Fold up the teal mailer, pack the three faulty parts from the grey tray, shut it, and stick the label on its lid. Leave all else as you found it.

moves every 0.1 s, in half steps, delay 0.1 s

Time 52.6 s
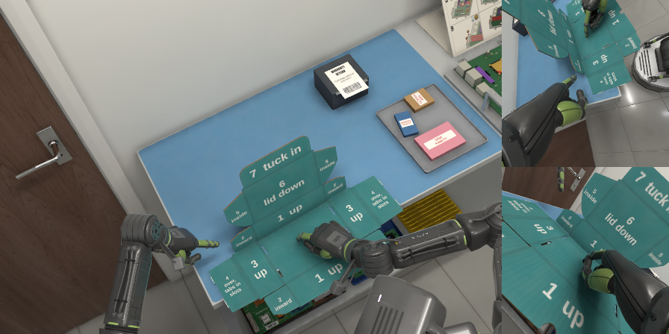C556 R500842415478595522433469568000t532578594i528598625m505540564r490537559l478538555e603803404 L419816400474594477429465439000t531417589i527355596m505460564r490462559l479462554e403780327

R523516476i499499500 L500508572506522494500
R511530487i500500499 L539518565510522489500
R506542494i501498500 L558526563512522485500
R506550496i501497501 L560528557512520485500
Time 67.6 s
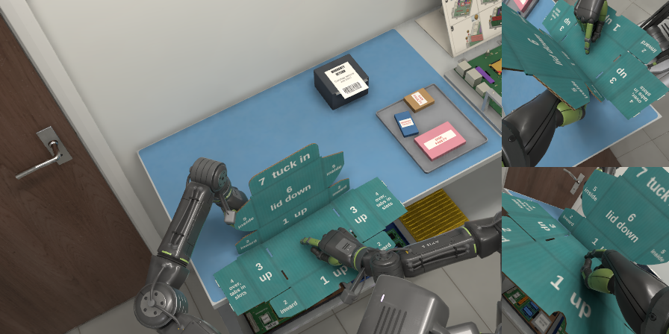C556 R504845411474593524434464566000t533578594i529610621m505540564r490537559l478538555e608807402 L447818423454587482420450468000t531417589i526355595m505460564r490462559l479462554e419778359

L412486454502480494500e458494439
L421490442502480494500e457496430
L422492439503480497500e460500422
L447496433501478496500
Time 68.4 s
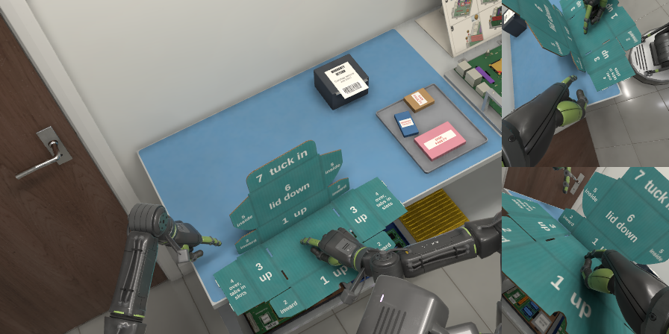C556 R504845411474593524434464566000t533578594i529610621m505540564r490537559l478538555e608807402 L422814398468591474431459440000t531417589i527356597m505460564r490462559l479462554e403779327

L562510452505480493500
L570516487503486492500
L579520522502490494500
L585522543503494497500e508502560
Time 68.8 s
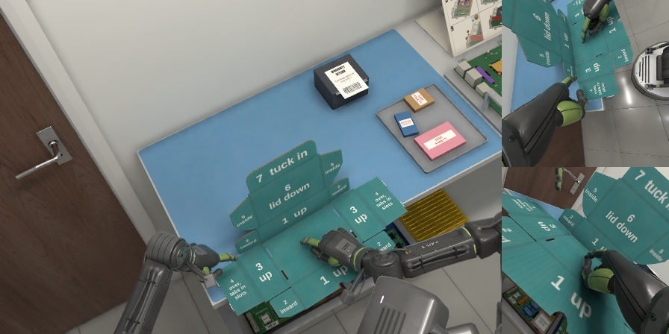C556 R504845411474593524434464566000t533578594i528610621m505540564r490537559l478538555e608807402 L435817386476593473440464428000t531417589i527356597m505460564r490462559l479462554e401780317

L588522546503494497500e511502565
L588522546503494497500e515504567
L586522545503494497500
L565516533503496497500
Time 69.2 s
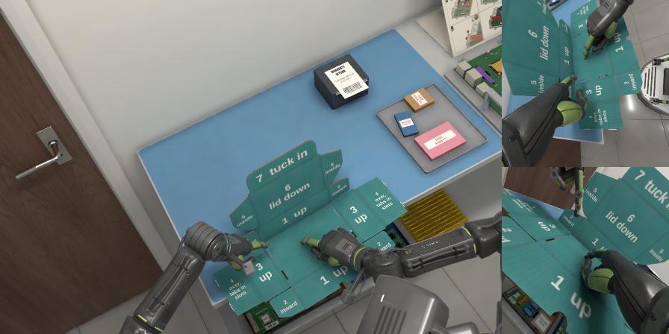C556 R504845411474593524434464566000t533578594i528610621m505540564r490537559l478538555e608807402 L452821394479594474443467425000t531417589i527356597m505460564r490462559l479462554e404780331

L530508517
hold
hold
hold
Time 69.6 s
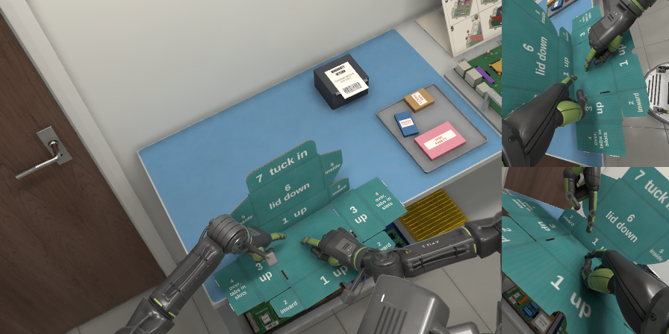C556 R504845411474593524434464566000t533578594i529610621m505540564r490537559l478538555e608807402 L464824399481595475444469423000t531417589i527356597m505460564r490462559l479462554e407781338

Lt501500501m500500501
Lt508496501m500503515r500501505l501501501
Lt516491498m500480551r500497535l501502516
Lt520485492m499424557r496457561l494485542
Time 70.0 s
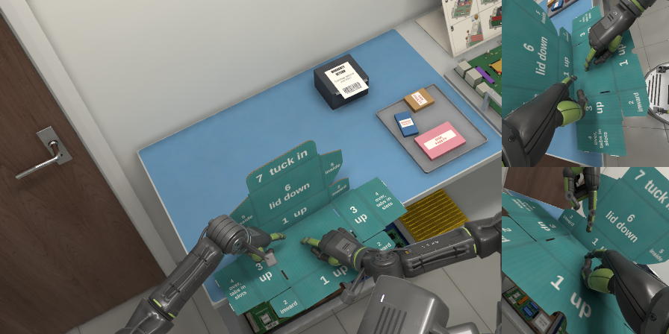C556 R504845411474593524434464566000t533578594i529610621m505540564r490537559l478538555e608807402 L463824399481595475444469423000t533417590i527356597m505461568r490463560l479462555e407781338

Lt515483486m499389521r492399537l482442545
Lt509487485m499408486r493402507l480419517
Lt502492490r498441482l484434491
Ri500474505 Li500502502m500490492r500485489
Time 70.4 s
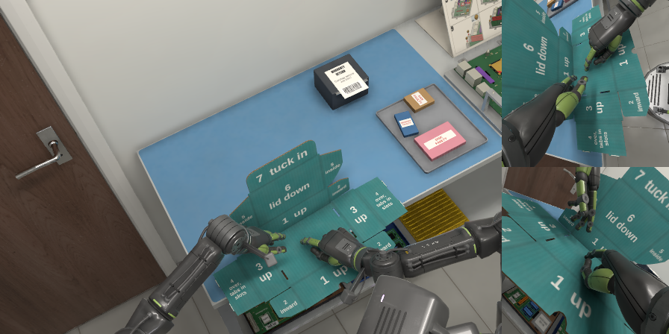C556 R504845411474593524434464566000t533578594i529610621m505540564r490537559l478538555e608807402 L463824399481595475444469423022t555401581i527356597m504371621r484394621l467429605e407781338

Lt499503504i501507508m500518513r501508505l498495495
Lt497513513i502520517m501576519r503549517l504523512
Lt489519518i502525519m501606482r506591493l514565507
Lt480521515m501584447r506585453l520576473
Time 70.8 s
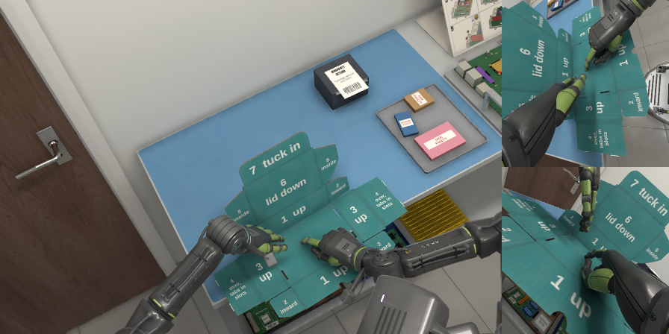C556 R504845411474593524434464566000t533578594i529610621m505540564r490537559l478538555e608807402 L463824399481595475444469423021t554397577i528361602m504361615r484368609l457384591e407781338

Lt483513507i501510506m501536447r500549443l514553453
Li500508504r500510461l508516460
Lt496503500i500507503m500501493r501500489l503500486
Lt499503501m500499494r501499494l501499495
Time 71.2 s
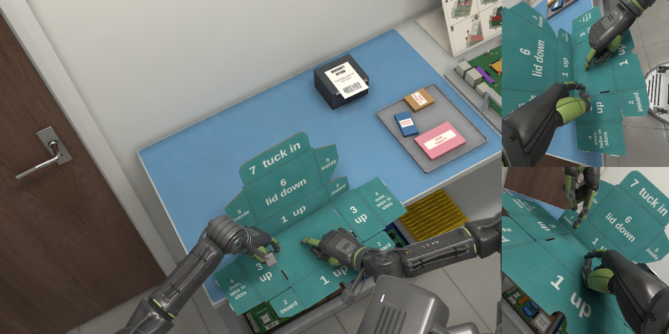C556 R504845411474593524434464566000t533578594i529610621m505540564r490537559l478538555e608807402 L463824399481595475444469423000t535419594i529384619m506461571r489463568l477464564e407781338

L507502509503504503500r501500498l500500498
L523506525505512510500l500500498
L534510537507516517500t499500500r500500499l500500499
L536510542506518519500
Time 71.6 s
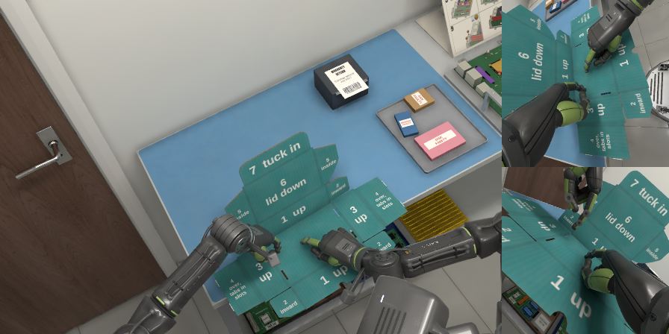C556 R504845411474593524434464566000t533578594i529610621m505540564r490537559l478538555e608807402 L466824402477595478442469425000t533422595i529390621m506460564r490463560l478463555e408782342

Ri499473506 L536508542506518519500
L535508540509518518500
L528516529506514513500
L512528515502506507500
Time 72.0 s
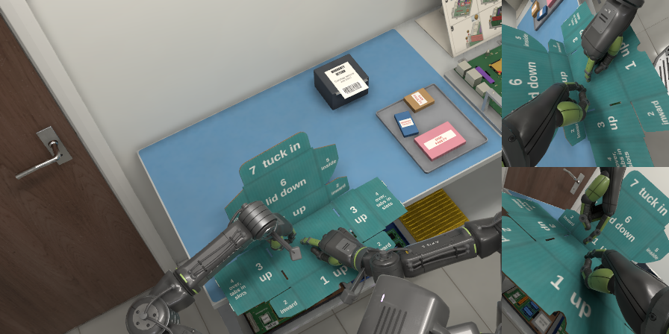C556 R504845411474593524434464566000t533578594i529610621m505540564r490537559l478538555e608807402 L472826410463592486438464431000t532422594i529390621m506460564r490463559l478463555e416781355

L501536504
L496538501e496512494
R502524494 L496532499e496508494
R501504496 Li499499500
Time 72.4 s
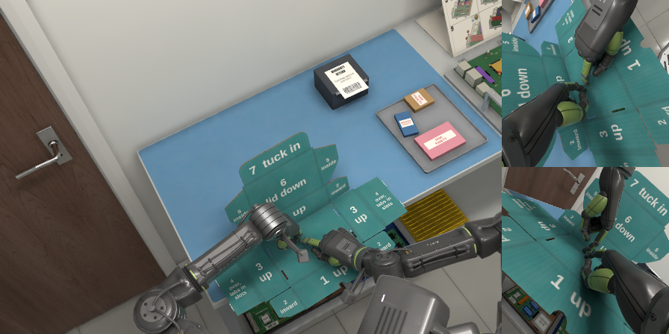C556 R504845411474593524434465566000t533578594i529611621m505540564r490537559l478538555e608807402 L475831413459591491436464432000t532422594i529392622m506460564r490463559l478463555e418783357

R520486492489492483500 Li500497499
R557476484487478483500i498474504 Li501496499
R585472481488470481500i497479502
R594468480488468481500i498487501e595420476 Li500495499
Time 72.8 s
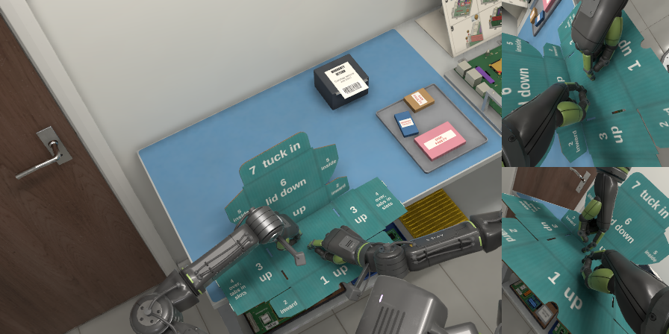C556 R507842410478596520429471564000t533578594i530598625m505540564r490537559l478538555e613801402 L475832413462592493434468432000t532422594i529393622m506460564r490463559l478463555e416783355

R590462481489468483500i499500500e590420466
R585460481488468485500i501515498e585426456
R564468487491476488500i501517497 L492526497
R530484494495488496500i500514497 Li501493498
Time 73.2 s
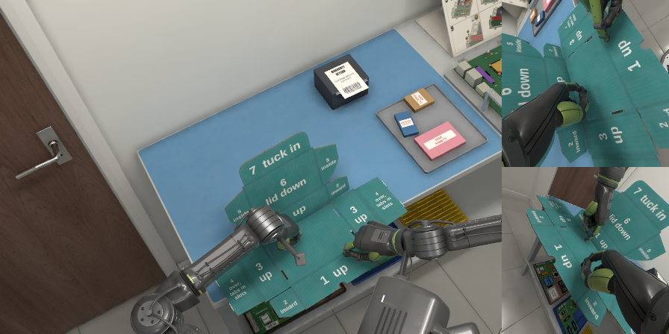C556 R529834404488599507412486545000t533577595i528589626m505540564r490537559l478538555e633785395 L476832413462592493434468432000t532422594i528394622m506460564r490463559l478463555e416784355

R506496500i500511497
Ri500509497 Li502492497
Li502491497
Li502490496
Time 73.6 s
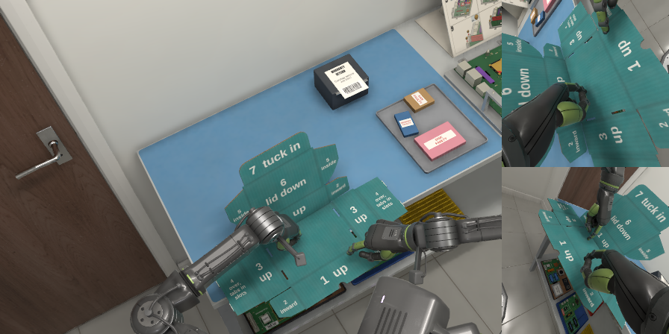C556 R533832403489599504410488541000t533578594i528607622m505540564r490537559l478538555e637782392 L475832413462592493434468432000t532422594i528394623m506460564r490463559l478463555e416784355

hold
R498502506 Li501490496
R497502508 Li501489496
hold
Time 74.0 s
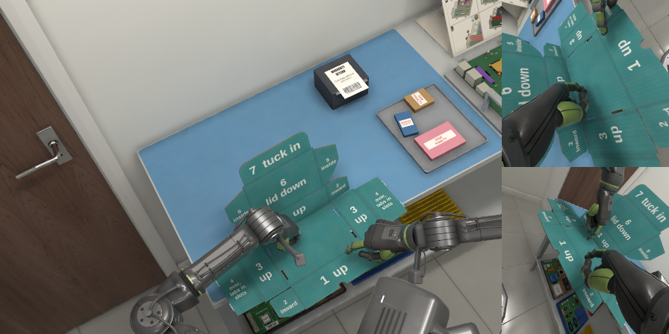C556 R533832403489599504410488541000t533578594i528610621m505540564r490537559l478538555e637782392 L475832413462592493434468432000t532422594i529393622m506460564r490463559l478463555e416784355

Li502488495
Li502489495
hold
Rt499504495i495510496 Li502488495
Ri496517491 Li502487494
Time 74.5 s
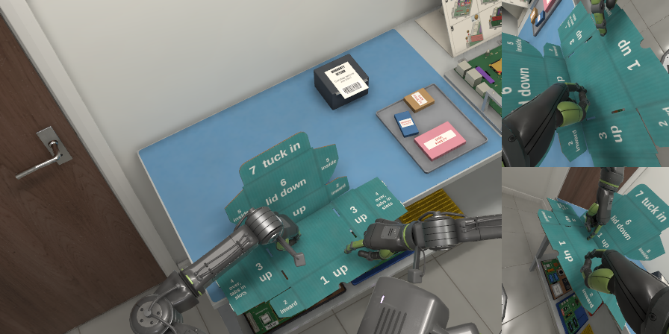C556 R533832403489599504410488541000t533578594i528610621m505540564r490537559l478538555e637782392 L475832413462592493434468432000t532422594i529392622m506460564r490463559l478463555e416784355

Ri498517490
Ri501513491
Ri501513490 Li501487494
Ri501512489 Li501486494
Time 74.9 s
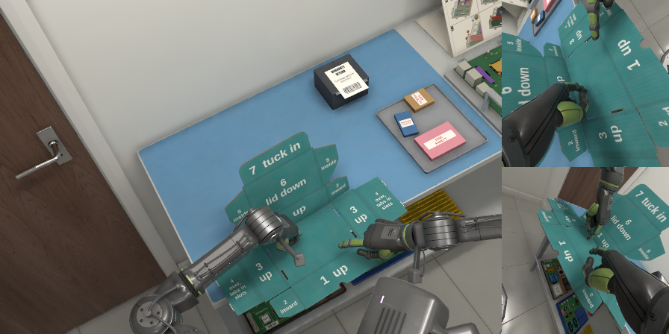C556 R533832403489599504410488541000t532582590i525629611m505540564r490537559l478538555e637782392 L475832413462592493434468432000t532422594i529392622m506460564r490463559l478463555e416784355

Ri501509491
Ri501505494
Ri501506494 Li502486493
Ri501505493 Li502486493
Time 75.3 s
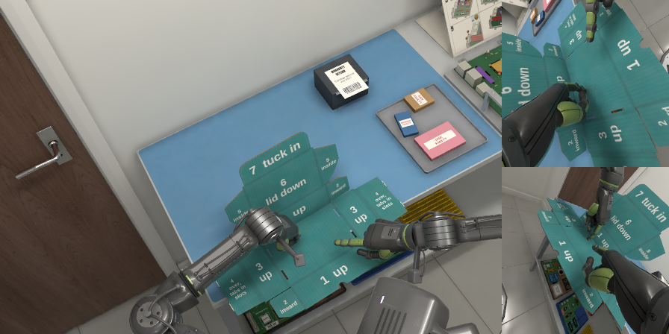C556 R533832403489599504410488541000t532582589i526640602m505540564r490537559l478538555e637782392 L475832413462592493434468432000t532422594i528392622m506460564r490463559l478463555e416784355

Li502485493
Ri500500499 Li502486494
hold
R520512497500492500500 Li502485493
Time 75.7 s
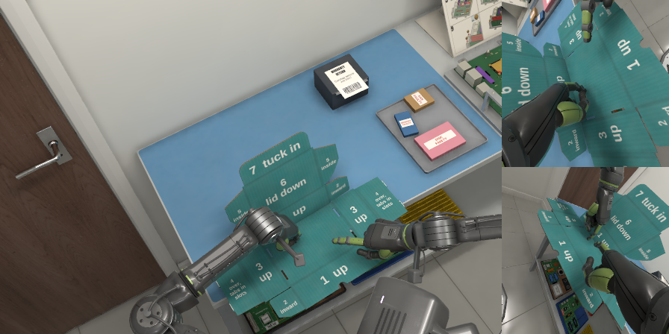C556 R533832403489599504410488541000t532582589i527644595m505540564r490537559l478538555e637782392 L475832413462592493434468432000t532422594i529391622m506460564r490463559l478463555e416784355

R557530482498476499500
R582542472498466499500 L500526500492498510500
R589544470500464500500 L500526500i501485493
R562554469500472506500 Li502484492
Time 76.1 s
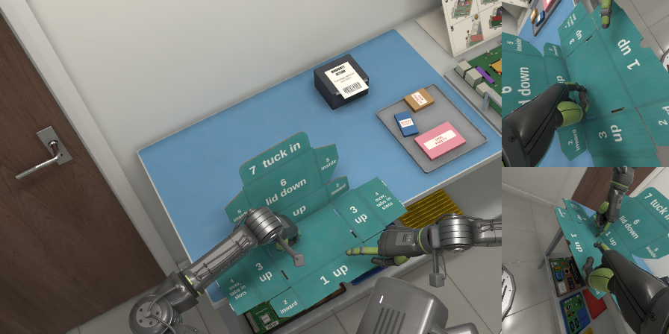C556 R543837399489599502404489527000t532582589i527643596m505540564r490537559l478538555e647783383 L475832413462592493434468432000t532422594i529391622m506460564r490463559l478463555e416784355

R516570472502484518500 Li502484492
R479580476505494523500
R459580477504502525500
R446566479503506522500 Li503484492
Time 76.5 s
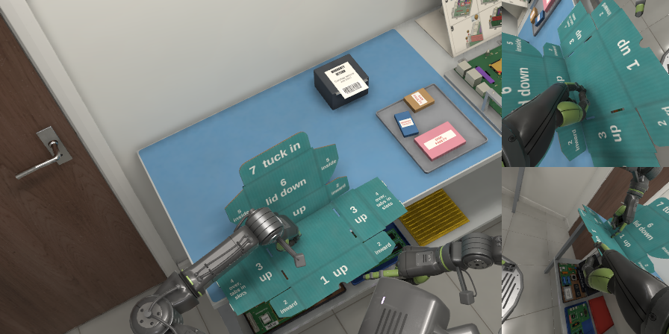C556 R549851392477597503404477514000t532582589i527643596m505540564r490537559l478538555e653789374 L475832413462592493434468432000t532422594i528391622m506460564r490463559l478463555e416784355

R435542486501512515500
R427522496501518509500
R443492505501514503500
R466460511 Li502484493
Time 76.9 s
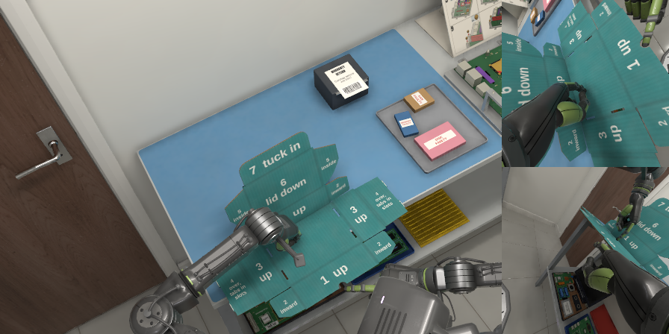C556 R534862388466594506408466521000t532582589i527643596m505540564r490537559l478538555e646808375 L475832413462592493434468432000t532422594i529391621m506460564r490463559l478463555e416784355

R485444518499502496500 Li502483492
R493442519497502490500i499501500
R494440523495502483500i499501500l500499500
R494440530493502476500i498503497l500499499
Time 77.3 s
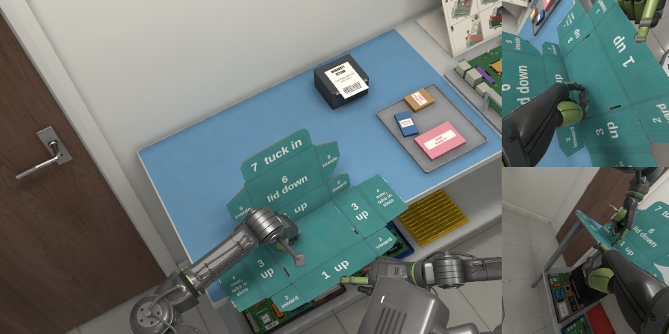C556 R530852390470595507408469524000t532582589i527640600m505540564r490537559l478538555e643807380 L475832413462592493435468431000t532422594i526384619m506460564r490463559l478463555e416784355

R495446532491504471500i499507491 Li504496498
R498452531490506467500i498510488 Li505501501
R496454528491508465500i496510487e447444555 Li505506504
R496456530489508464500i494509487l500501500 Li506503501
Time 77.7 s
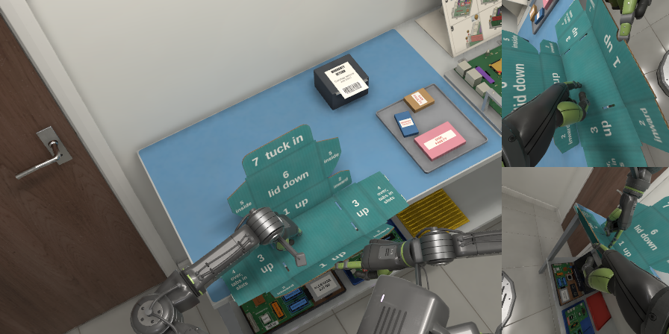C556 R531841396490599502404490528000t532582589i529642598m505540564r490537559l478537554e635797391 L475833413461592493435467431000t532422594i525374613m506460564r490463559l478463555e416784355

R496460530487510466500i492505492 Li509510505
R496464530489512466500i489505492 Li507507504
R496468530489512466500i487505492l500500501 Li507515508
R496470530487512466500i487505492 Li507517508
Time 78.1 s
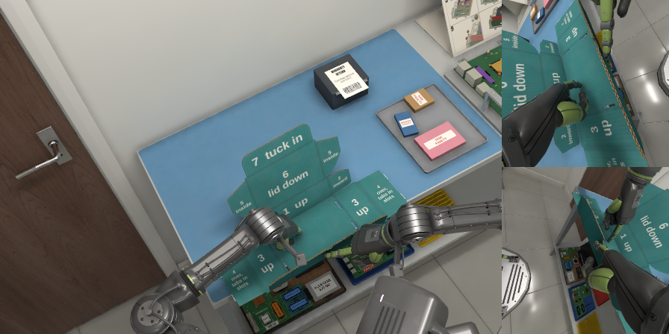C556 R531833400516599494407517531000t532582589i529646593m505540564r490537559l478538554e622786401 L475833414461592493436468431000t532422594i525373613m506460564r490463559l478463555e416784355

R492474529487512466500i489504492 Li508519509
R489478526487510466500i493503494 Li508520509
R486482523487510466500i500502496 Li508521509
R484484522487510466500i506501498 Li508523509
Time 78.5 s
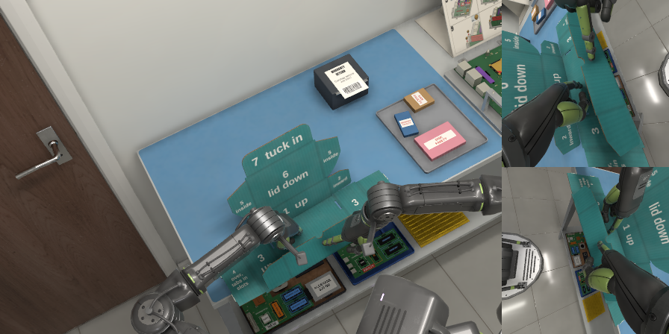C556 R530827405539590483416543533000t532582589i521650588m505540564r490537559l478538555e607779407 L475833414462592493436468430000t532422594i526376615m506460564r490463559l478463555e417784355

R488494515492506476500i510500500 Li508524509
R495506509i511499500 Li508524508
R497516508i510500499 Li507523508
R497520508i502497503 Li505523507
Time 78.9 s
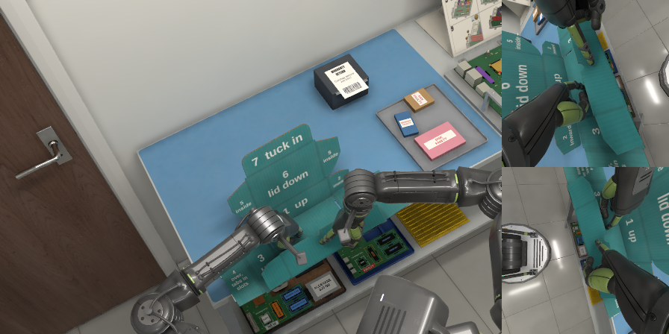C556 R528825408551583477424556533000t532582589i532649589m505540564r490537559l478538555e597776408 L476832414462592494436469430000t532422594i530383618m506460564r490463559l478463555e417784355

Ri491494508
R499512504i485492511 Li503519505
Ri485489513
Ri485490512 Li502518504
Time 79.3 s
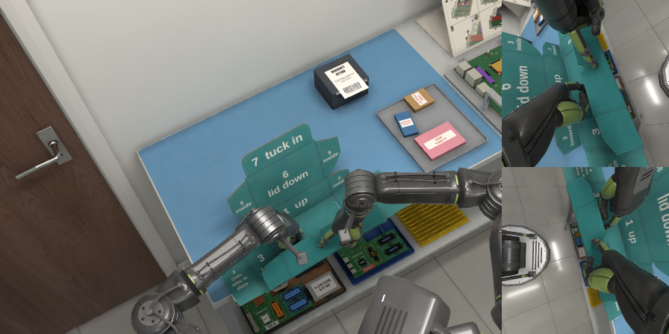C556 R527826409550584477423554532000t532582589i538645593m505540564r490537559l478538555e597777409 L476832414463593494435469430000t532422594i533390621m506460564r490463559l478463555e417784355

Ri486491510
R514502509i486497504 Li501519504
R523494512i487502499
R521486518i488508491 Li500518505
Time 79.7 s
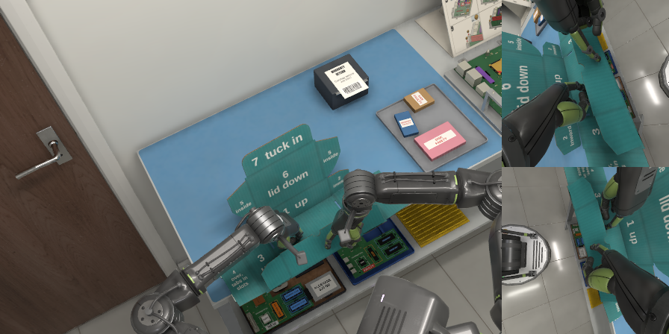C556 R527826409550583477423555532000t532582589i530635606m505540564r490537559l478538555e597777408 L476832414463593494435469430000t532422594i533390621m506460564r490463559l478463555e417784355

R513482524500506494500i488513485
R504492518i490512485 Li500518505
R500510513i493512484 Li499517504
R497520509i497508489
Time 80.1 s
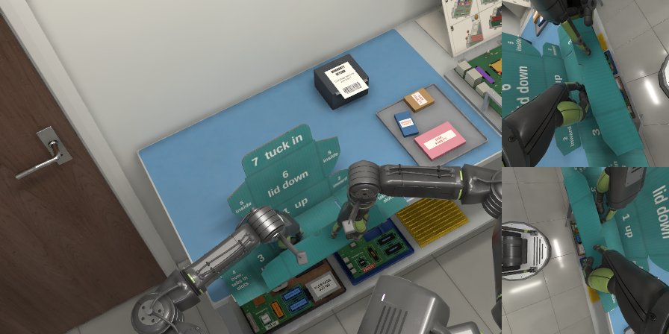C556 R531823412552582476425557532000t532582589i523641601m505540564r490537559l478538555e599775408 L476832414463593494435469430000t532422594i532391621m506460564r490463559l478463555e417784355

R497524509i502505493 Li499515503
R497530509i507505494e496502501 Lt501501500i499513503
R495534509i511504494e491504501
R495532507i513504494 Lt502501501i499509503
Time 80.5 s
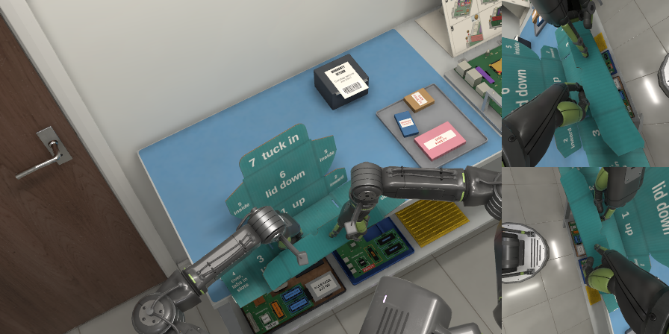C556 R531825412550583477423555533000t532582589i523643598m505540564r490537559l478538555e600776408 L476832414462592494435469431000t531421594i530395623m506460564r490463559l478463555e417784356

Ri511504493
R494524504i504505493 Lt503501502
Ri492506493 Lt503502502i498507502
R497518503i487507493 Lt503502502i498505501
